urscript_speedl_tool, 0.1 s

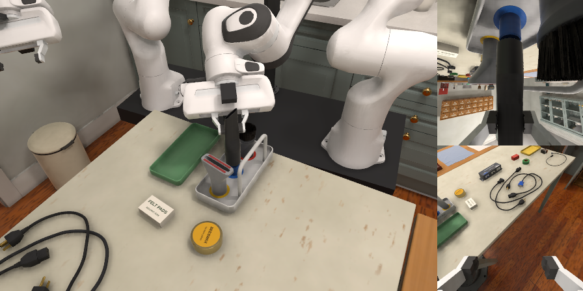R -482 337 670, 19 63 -75, -98 6 -19, 80. L 1 451 533, 7 53 -85, 100 -1 8, 29. Camera 599, -4 69 73, 100 6 0

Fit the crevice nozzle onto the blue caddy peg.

speedl(in_tool([0.000, 0.000, 0.000, 0.00, 0.00, 0.00]), a=5) # right
rq_move(0) # right
speedl(in_tool([0.019, -0.001, 0.004, 0.00, 0.00, 0.00]), a=5) # left
rq_move(255) # left
